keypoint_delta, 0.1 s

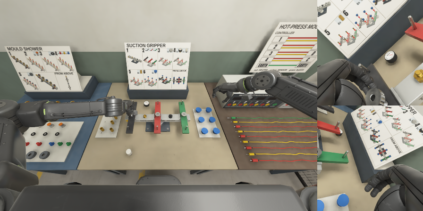R 327 428 381, 0 100 0, -64 0 76, 40, tips 13 13 105, 20 65 106, 5 65 105, -9 34 55, -18 33 50. L -163 508 345, 0 100 1, -2 1 -100, 23, tips 13 -21 104, 20 -56 105, 5 -56 105, -8 -35 47, -18 -35 43. Base. Head 0 52. Camera 649, 0 79 61, 100 0 0

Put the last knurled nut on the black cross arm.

R500500500t500500500i500500500m500500500r500500500l500500500 L500507499499499515499499485t501485496i499508498m500507498r500501501l500501500 B500500500 E501499
